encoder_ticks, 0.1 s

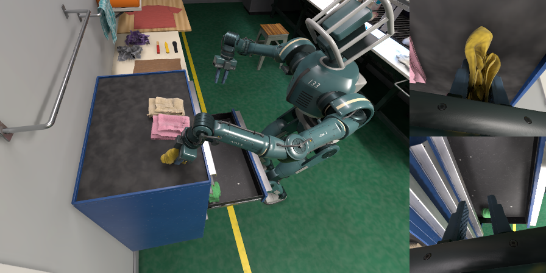R joints 60 54 -38 119 84 -102 -37, 435 -221 962, 24 25 -94, -97 1 -25, 30. L joints 91 22 -64 42 70 -84 5, 705 242 994, 40 -11 -91, 21 98 -2, 22. Torso joints 304. Base. Camera 712 651 1639, -15 -60 -79, -98 19 4
2735,2662,1621,3397,2999,889,1630,30,3087,2301,1323,2527,2839,1088,2105,22,304,0,0,2048

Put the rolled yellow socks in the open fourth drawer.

2735,2662,1621,3398,2999,889,1631,30,3106,2309,1331,2549,2840,1057,2117,21,304,0,0,2048
